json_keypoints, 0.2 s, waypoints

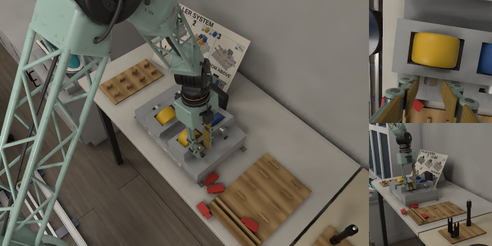R 671 28 116, 0 -21 -98, 100 1 0, 44. Camera 230 -343 1092, 39 41 -82, 75 -66 2
{"arm": {"points": [670.5, 53.0, 233.6, 638.7, 27.8, 116.1, 703.0, 28.3, 116.2]}}

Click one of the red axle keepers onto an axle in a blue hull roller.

{"arm": {"points": [667.4, 50.5, 251.0, 635.2, 23.4, 134.2, 699.5, 23.3, 134.1]}}
